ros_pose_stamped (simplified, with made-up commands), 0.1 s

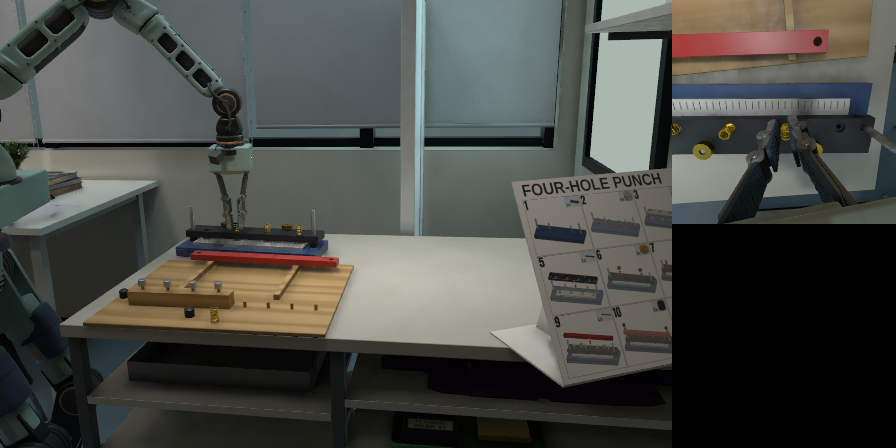R 537 132 85, 0 1 -100, -100 6 0, 13. Base. Camera 684 -1317 439, 6 97 -25, 100 -7 -2
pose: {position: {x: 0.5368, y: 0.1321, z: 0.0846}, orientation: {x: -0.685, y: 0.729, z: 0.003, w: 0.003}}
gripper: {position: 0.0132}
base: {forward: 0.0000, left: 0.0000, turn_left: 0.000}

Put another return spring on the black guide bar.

pose: {position: {x: 0.5368, y: 0.1321, z: 0.0847}, orientation: {x: -0.685, y: 0.729, z: 0.002, w: 0.003}}
gripper: {position: 0.0283}
base: {forward: -0.0001, left: 0.0000, turn_left: 0.000}
